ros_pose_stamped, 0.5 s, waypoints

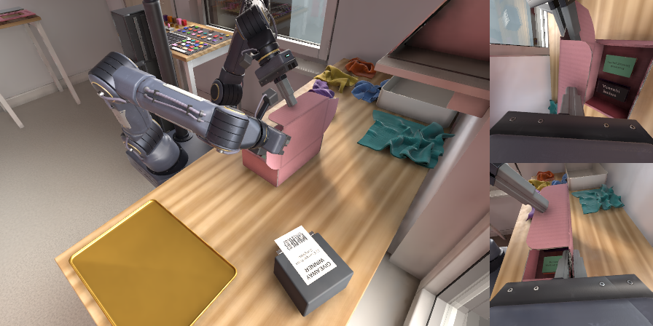R 535 -22 177, 1 82 -57, 100 -1 0, 6. L 487 66 229, 65 -1 -76, -76 1 -65, 0. Base. Camera 854 -476 606, -52 51 -68, 72 70 -3
right_pose: {position: {x: 0.5349, y: -0.0224, z: 0.1772}, orientation: {x: -0.631, y: -0.624, z: -0.330, w: 0.322}}
right_gripper: {position: 0.0064}
left_pose: {position: {x: 0.4873, y: 0.0662, z: 0.2291}, orientation: {x: -0.660, y: 0.668, z: -0.244, w: 0.242}}
left_gripper: {position: 0.0000}
base: {forward: 0.0000, left: 0.0000, turn_left: 0.000}

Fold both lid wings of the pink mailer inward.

right_pose: {position: {x: 0.5344, y: -0.0422, z: 0.1799}, orientation: {x: -0.654, y: -0.646, z: -0.279, w: 0.278}}
right_gripper: {position: 0.0224}
left_pose: {position: {x: 0.4932, y: 0.1570, z: 0.2558}, orientation: {x: -0.680, y: 0.690, z: -0.209, w: 0.133}}
left_gripper: {position: 0.0300}
base: {forward: -0.0002, left: 0.0003, turn_left: 0.000}
